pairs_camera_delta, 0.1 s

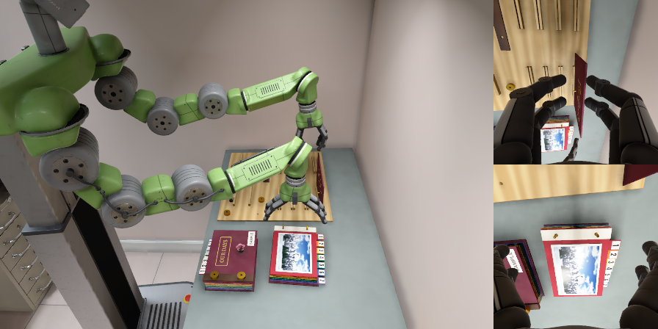R 156 173 1126, 7 82 57, 99 3 -15, 126, tips 18 -93 134, 18 93 134, -18 93 134, -18 -92 134. L 242 -69 1279, 21 81 55, 97 -12 -19, 27, tips 18 22 147, 18 -21 147, -18 -21 147, -18 22 147. Base. Camera 904, -7 -82 -57

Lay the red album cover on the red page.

R: position x=+0 y=+0 z=+0 thumb thumb_x=+0 thumb_y=+0 thumb_z=+0 index index_x=+0 index_y=+1 index_z=+0 middle middle_x=+0 middle_y=+0 middle_z=+0 ring ring_x=+0 ring_y=-1 ring_z=-1 | L: position x=+8 y=+2 z=+1 grip=-11 thumb thumb_x=+0 thumb_y=-6 thumb_z=+0 index index_x=+0 index_y=+5 index_z=+0 middle middle_x=+0 middle_y=+5 middle_z=+0 ring ring_x=+0 ring_y=-5 ring_z=+0 | base forward=+0 left=+0 turn_left=+0.0
